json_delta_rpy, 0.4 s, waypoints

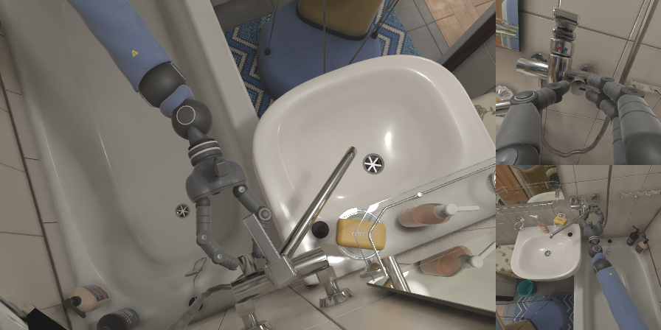R 945 68 1122, 70 71 0, 70 -69 17, 29, tips 0 -27 177, 15 25 178, -15 25 178. Camera 945 81 1880, -19 -9 -98, -41 91 -1

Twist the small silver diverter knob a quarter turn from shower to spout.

{"arm": {"position": {"x": 1.7, "y": 0.6, "z": 0.4}, "grip": 0.13, "thumb": {"thumb_x": 0.0, "thumb_y": 1.6, "thumb_z": -0.3}, "index": {"index_x": 0.0, "index_y": -9.6, "index_z": 0.0}, "middle": {"middle_x": 0.0, "middle_y": -9.6, "middle_z": 0.0}}}
